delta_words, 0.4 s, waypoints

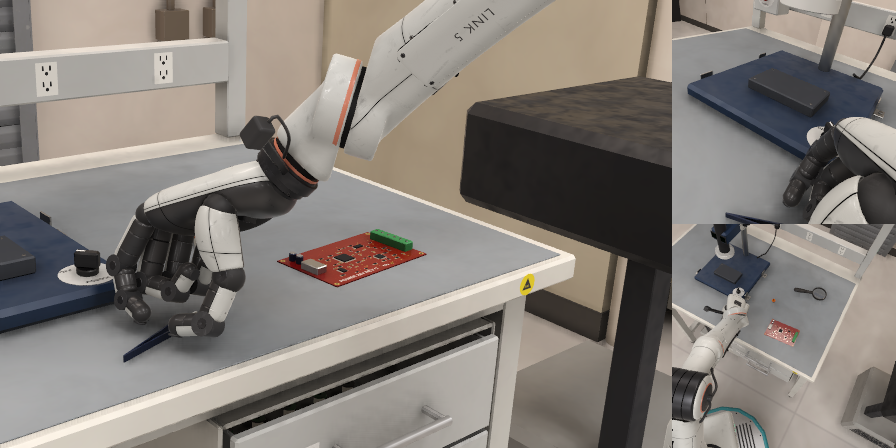R -154 421 852, -23 91 -34, -83 0 56, 14, tips 24 42 155, 25 92 156, 9 62 105, -14 58 93, -30 56 85. Camera 428, 2 33 94, 100 -5 0

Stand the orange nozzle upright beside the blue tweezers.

R right 26 up 38 away 141 tipnear 14 cw 15 tipleft 12 open 4t500498500i500502500m500500500r500501500l500500500
